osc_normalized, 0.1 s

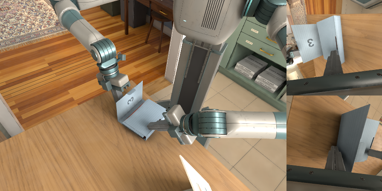R 547 -119 25, 4 30 -95, 10 95 31, 0. L 564 29 41, -6 -73 -68, 7 68 -73, 0. Base. Camera 977 206 669, -61 -33 -72, -52 85 5

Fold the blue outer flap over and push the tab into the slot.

[0.004, 0.040, 0.031, 0.000, 0.000, 0.000, 0.92, 0.000, 0.000, 0.000, 0.000, 0.000, 0.000, 1.00, 0.000, 0.000, 0.000]
